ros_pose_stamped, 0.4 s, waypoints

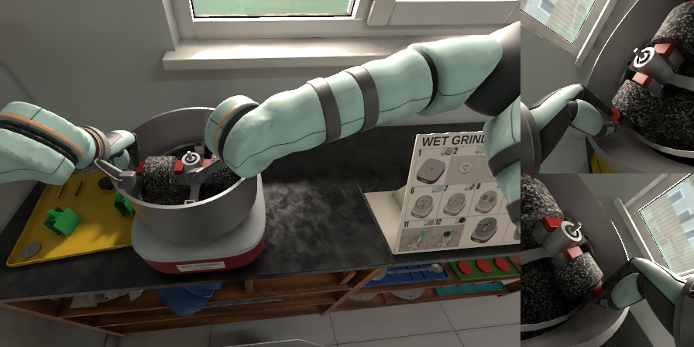R 476 -7 231, 14 -13 -98, 98 13 12, 7, tips 13 25 105, 13 52 106, 5 37 63. L 477 212 231, 14 13 -98, -98 13 -12, 6, tips 13 -25 104, 13 -51 106, 6 -36 63. Base. Camera 159 -6 560, 65 -7 -75, -8 -100 1
right_pose: {position: {x: 0.4765, y: -0.0071, z: 0.2306}, orientation: {x: 0.660, y: 0.745, z: -0.003, w: 0.095}}
right_gripper: {position: 0.0069}
right_thumb: {thumb_x: 0.0128, thumb_y: 0.0250, thumb_z: 0.1050}
right_index: {index_x: 0.0128, index_y: 0.0525, index_z: 0.1057}
right_middle: {middle_x: 0.0052, middle_y: 0.0365, middle_z: 0.0625}
left_pose: {position: {x: 0.4772, y: 0.2116, z: 0.2314}, orientation: {x: -0.659, y: 0.746, z: 0.002, w: 0.096}}
left_gripper: {position: 0.0061}
left_thumb: {thumb_x: 0.0127, thumb_y: -0.0251, thumb_z: 0.1044}
left_index: {index_x: 0.0129, index_y: -0.0513, index_z: 0.1059}
left_middle: {middle_x: 0.0057, middle_y: -0.0364, middle_z: 0.0626}
base: {forward: 0.0000, left: 0.0000, turn_left: 0.000}

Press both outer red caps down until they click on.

right_pose: {position: {x: 0.4750, y: -0.0069, z: 0.2314}, orientation: {x: 0.660, y: 0.746, z: -0.003, w: 0.094}}
right_gripper: {position: 0.0067}
right_thumb: {thumb_x: 0.0130, thumb_y: 0.0251, thumb_z: 0.1051}
right_index: {index_x: 0.0130, index_y: 0.0533, index_z: 0.1051}
right_middle: {middle_x: 0.0050, middle_y: 0.0365, middle_z: 0.0628}
left_pose: {position: {x: 0.4754, y: 0.2117, z: 0.2318}, orientation: {x: -0.659, y: 0.746, z: 0.003, w: 0.095}}
left_gripper: {position: 0.0073}
left_thumb: {thumb_x: 0.0127, thumb_y: -0.0257, thumb_z: 0.1046}
left_index: {index_x: 0.0129, index_y: -0.0533, index_z: 0.1049}
left_middle: {middle_x: 0.0057, middle_y: -0.0364, middle_z: 0.0618}
base: {forward: -0.0001, left: 0.0000, turn_left: 0.000}
